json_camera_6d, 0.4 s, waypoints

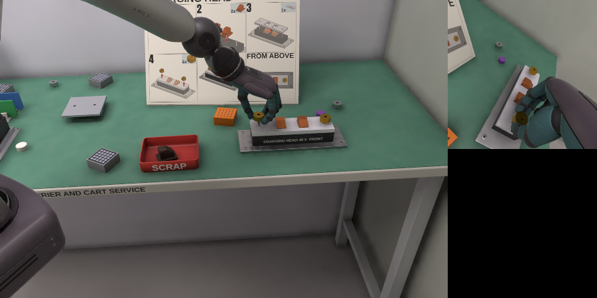R 80 -83 939, 6 73 68, 100 -8 0, 17, tips 15 30 124, 21 60 126, 4 62 126, -13 55 122, -28 57 109. Base. Camera 572, -4 -81 -59
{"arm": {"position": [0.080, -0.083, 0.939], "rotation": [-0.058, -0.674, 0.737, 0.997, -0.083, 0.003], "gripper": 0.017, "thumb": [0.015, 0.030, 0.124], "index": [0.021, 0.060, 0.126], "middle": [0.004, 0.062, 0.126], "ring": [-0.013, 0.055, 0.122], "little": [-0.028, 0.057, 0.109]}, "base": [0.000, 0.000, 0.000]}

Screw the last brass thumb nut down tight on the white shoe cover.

{"arm": {"position": [0.081, -0.077, 0.945], "rotation": [-0.059, -0.644, 0.762, 0.995, -0.102, -0.009], "gripper": 0.002, "thumb": [0.016, 0.042, 0.121], "index": [0.021, 0.054, 0.124], "middle": [0.004, 0.056, 0.124], "ring": [-0.013, 0.056, 0.122], "little": [-0.028, 0.058, 0.109]}, "base": [0.000, 0.000, 0.000]}
